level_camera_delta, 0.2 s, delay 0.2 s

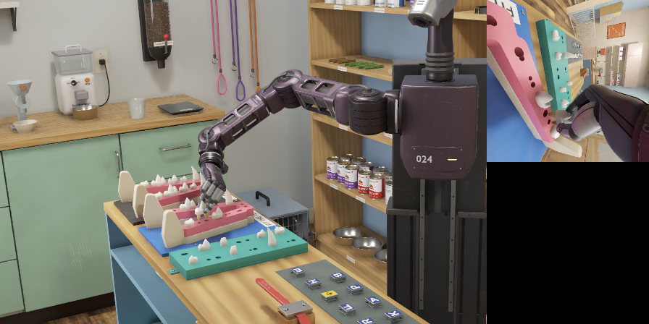R -135 621 1778, -51 77 -39, 60 0 -80, 6, tips 12 25 105, 13 51 106, 5 37 58, -8 34 52, -18 33 46. Base. Camera 712, -1 27 96, 100 5 0

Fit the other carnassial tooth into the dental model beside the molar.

R500515500500500500494t500507498i501493498m500500500r500500500l500500500 B500500500
